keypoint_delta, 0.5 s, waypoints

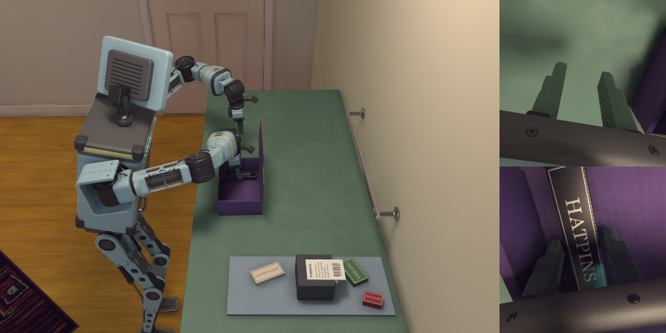R -55 1401 1644, 21 98 0, 2 0 -100, 42. L -50 1292 1836, 13 99 -2, 2 -2 -100, 34. Base. Camera 1435, -1 64 77, 100 1 0

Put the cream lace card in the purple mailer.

R492414455496500506499500496 L500500500 B500500500
